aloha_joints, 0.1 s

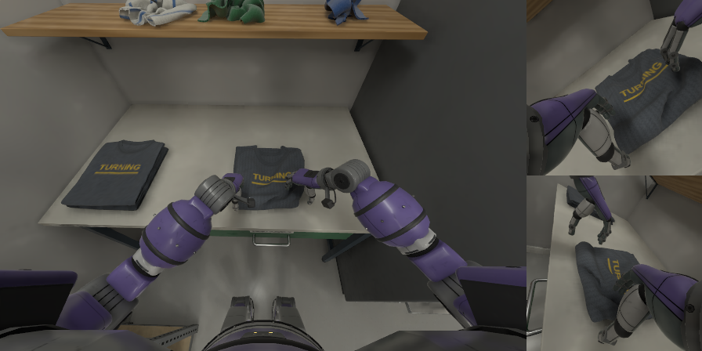R joints 19 35 -30 107 46 -61 -15, 388 -126 876, 0 0 -100, 67 74 0, 76, tips 15 1 124, 21 93 125, 4 92 126, -12 93 122. L joints 14 23 -37 115 0 -76 40, 380 89 875, 0 0 -100, -100 7 0, 76, tips 15 -2 124, 21 -93 126, 4 -93 125, -13 -93 122. Torso joints 538. Base. Head 0 54. Camera 77 0 1423, 58 0 -81, 0 -100 0
[0.246, 0.405, -0.646, 2.010, -0.007, -1.329, 0.693, 0.79, 0.015, -0.002, 0.124, 0.021, -0.093, 0.126, 0.004, -0.093, 0.125, -0.013, -0.093, 0.122, 0.324, 0.618, -0.520, 1.871, 0.797, -1.069, -0.263, 0.79, 0.015, 0.001, 0.124, 0.021, 0.093, 0.125, 0.004, 0.092, 0.126, -0.012, 0.093, 0.122, 0.538, 0.000, 0.000, 0.000, 0.002, 0.950]

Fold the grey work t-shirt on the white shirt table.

[0.250, 0.403, -0.645, 2.005, -0.004, -1.328, 0.691, 0.79, 0.015, -0.001, 0.124, 0.021, -0.093, 0.126, 0.004, -0.092, 0.125, -0.013, -0.093, 0.122, 0.329, 0.616, -0.521, 1.866, 0.799, -1.070, -0.265, 0.80, 0.015, 0.001, 0.124, 0.021, 0.093, 0.125, 0.004, 0.092, 0.126, -0.012, 0.093, 0.122, 0.538, -0.001, 0.000, 0.000, 0.002, 0.951]
